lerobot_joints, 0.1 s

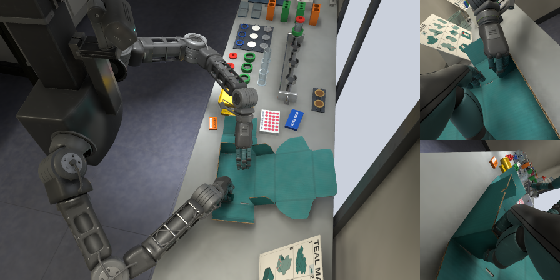R joints 41 49 -60 111 67 -49 -49, 499 -104 44, 41 1 -91, -2 100 0, 0, tips 13 39 124, 25 49 125, 5 52 125, -10 43 56. L joints 67 38 -73 95 91 -62 -31, 524 54 118, -2 1 -100, -15 99 2, 96, tips 15 29 113, 21 -122 114, 4 -122 116, -13 -121 112. Torso joints 307. Base. Camera 530 -656 1178, -10 58 -81, 99 13 -2
{"right_j1.pos": 41.1, "right_j2.pos": 49.3, "right_j3.pos": -60.1, "right_j4.pos": 111.4, "right_j5.pos": 67.1, "right_j6.pos": -48.8, "right_j7.pos": -48.5, "right_grip.pos": 0, "right_thumb_x.pos": 12.6, "right_thumb_y.pos": 39.3, "right_thumb_z.pos": 123.7, "right_index_x.pos": 25.0, "right_index_y.pos": 49.4, "right_index_z.pos": 125.2, "right_middle_x.pos": 5.5, "right_middle_y.pos": 51.8, "right_middle_z.pos": 124.9, "right_ring_x.pos": -10.1, "right_ring_y.pos": 42.8, "right_ring_z.pos": 55.6, "left_j1.pos": 67.2, "left_j2.pos": 37.8, "left_j3.pos": -73.4, "left_j4.pos": 95.1, "left_j5.pos": 91.1, "left_j6.pos": -62.4, "left_j7.pos": -30.9, "left_grip.pos": 100, "left_thumb_x.pos": 14.7, "left_thumb_y.pos": 29.2, "left_thumb_z.pos": 112.9, "left_index_x.pos": 20.9, "left_index_y.pos": -121.7, "left_index_z.pos": 114.3, "left_middle_x.pos": 4.1, "left_middle_y.pos": -121.9, "left_middle_z.pos": 115.9, "left_ring_x.pos": -12.6, "left_ring_y.pos": -121.5, "left_ring_z.pos": 112.2, "t1.pos": 306.8, "forward.pos": 0.0, "left.pos": 0.0, "turn_left.pos": 0.0}

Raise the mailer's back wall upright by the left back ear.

{"right_j1.pos": 40.5, "right_j2.pos": 49.3, "right_j3.pos": -60.7, "right_j4.pos": 110.8, "right_j5.pos": 66.8, "right_j6.pos": -48.5, "right_j7.pos": -49.1, "right_grip.pos": 0, "right_thumb_x.pos": 19.4, "right_thumb_y.pos": 74.3, "right_thumb_z.pos": 104.8, "right_index_x.pos": 18.7, "right_index_y.pos": 33.8, "right_index_z.pos": 117.2, "right_middle_x.pos": 4.9, "right_middle_y.pos": 35.8, "right_middle_z.pos": 114.9, "right_ring_x.pos": -10.1, "right_ring_y.pos": 42.4, "right_ring_z.pos": 55.8, "left_j1.pos": 70.1, "left_j2.pos": 39.6, "left_j3.pos": -75.9, "left_j4.pos": 97.6, "left_j5.pos": 82.9, "left_j6.pos": -59.7, "left_j7.pos": -9.8, "left_grip.pos": 100, "left_thumb_x.pos": 14.8, "left_thumb_y.pos": 21.5, "left_thumb_z.pos": 117.6, "left_index_x.pos": 20.7, "left_index_y.pos": -116.8, "left_index_z.pos": 117.8, "left_middle_x.pos": 4.1, "left_middle_y.pos": -117.4, "left_middle_z.pos": 119.0, "left_ring_x.pos": -12.8, "left_ring_y.pos": -117.8, "left_ring_z.pos": 114.8, "t1.pos": 305.4, "forward.pos": 0.0, "left.pos": 0.0, "turn_left.pos": 0.0}
